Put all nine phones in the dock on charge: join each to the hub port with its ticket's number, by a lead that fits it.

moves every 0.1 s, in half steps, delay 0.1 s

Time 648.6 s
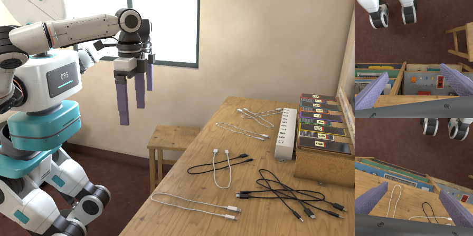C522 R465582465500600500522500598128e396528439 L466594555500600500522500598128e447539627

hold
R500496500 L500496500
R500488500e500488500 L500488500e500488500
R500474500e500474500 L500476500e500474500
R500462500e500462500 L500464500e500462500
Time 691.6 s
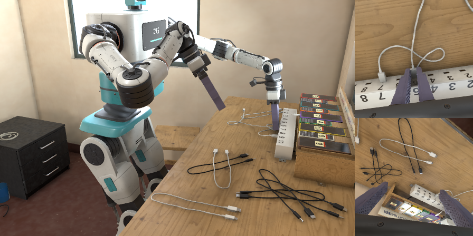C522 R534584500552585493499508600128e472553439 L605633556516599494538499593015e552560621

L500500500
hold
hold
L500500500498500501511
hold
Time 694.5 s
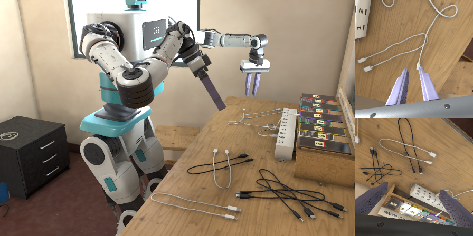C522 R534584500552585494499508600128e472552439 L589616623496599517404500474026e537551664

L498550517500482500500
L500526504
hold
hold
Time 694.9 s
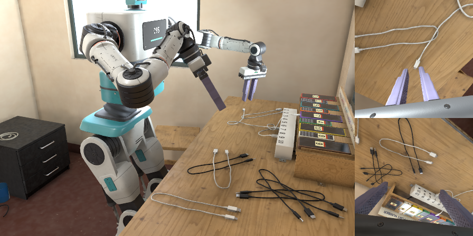C522 R534584500552585494499508600128e472552439 L588624626493599516408500461026e536553664

hold
L496502497508524502500
L492506498515548503500
L486510496520564503500
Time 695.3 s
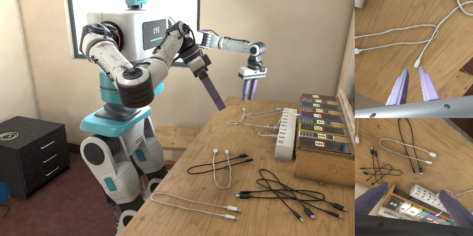C522 R534584500552585493499508600128e472552439 L588624626495598520404500473026e537554663

L486516499522568502500
L490534499517550502500
L495550498507526501500
L499550498503510501500
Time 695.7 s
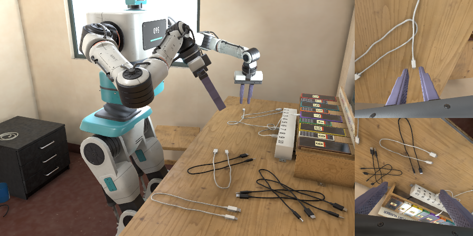C522 R534584500552585494499508600128e472552439 L585630625505594533401500514026e537556662

L500538500
L500520500
hold
hold
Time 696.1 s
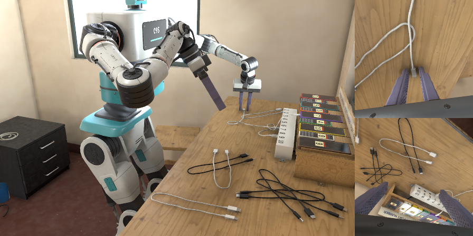C522 R534584500552585494499508600128e472552439 L585637625505594534401500517026e537558661

L500500500
L500500500500500500474
hold
hold
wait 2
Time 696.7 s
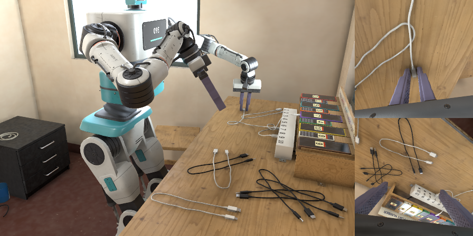C522 R534584500552585493499508600128e472552439 L585637625505594534401500517011e537558661

hold
L500494500
L501464497e503482505
L499428494e505470509
L499396489e507466508
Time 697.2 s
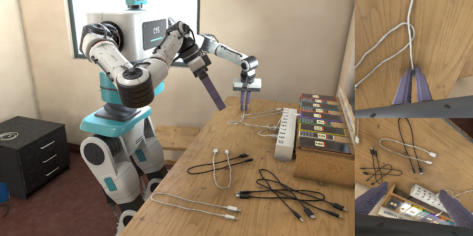C522 R534584500552585493499508600128e472552439 L585631625506594534401500517011e537555662

L503380485500506500500e509466504
L521390468500530496500e513470495
L536414450499554494500e515478489
L551452435499572494500e519484480
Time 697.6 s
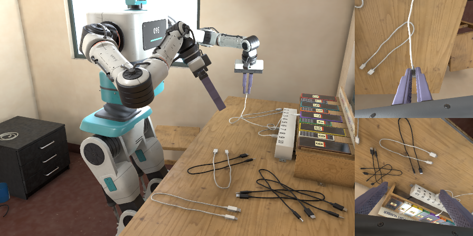C522 R534584500552585493499508600128e472552439 L588607620513594532405503532011e540548661

L559486430503582496500
L563500428503586498500
L562502426503586498500
L560500427503586496500
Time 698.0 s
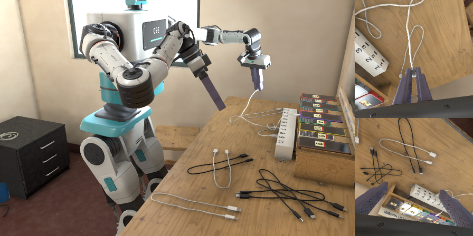C522 R534584500552585493499508600128e472552439 L601604604531593519441503581011e544548656

L561500429503588496500
L561500429502588499500
L561502429502584499500e517494472
L563512432503574501500
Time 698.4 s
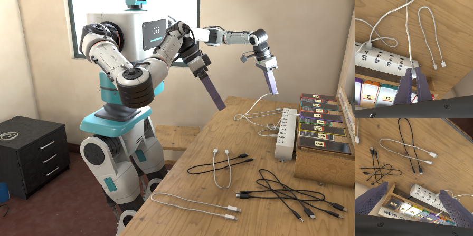C522 R534584500552585493499508600128e472552439 L614604589537593498502501600011e547548650

L563524444504560503500
L554536461502534503500
L540540477501512502500
L520528491
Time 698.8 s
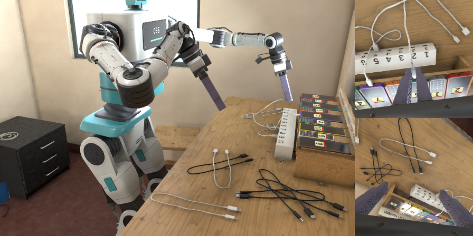C522 R534584500552585493499508600128e472552439 L627610578532594487537500593011e552549638

hold
hold
hold
L508500498
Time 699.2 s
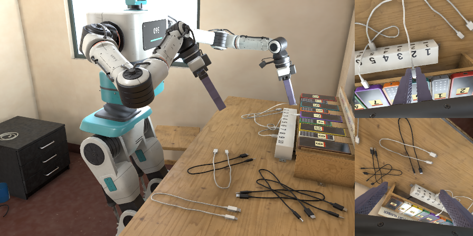C522 R534584500552585493499508600128e472552439 L628612577532594487538500593011e552550638

L515500494
L516500491
L515500494500498500500
L515500494
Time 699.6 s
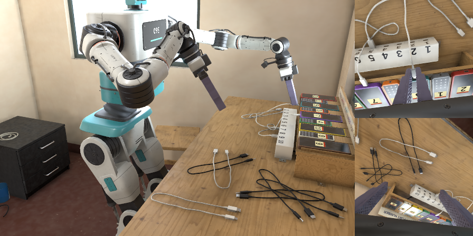C522 R534584500552585493499508600128e472552439 L631612576532594487538500593011e553550634

L519500494498500497500
L523500492
L525500491498500492500
L523500492
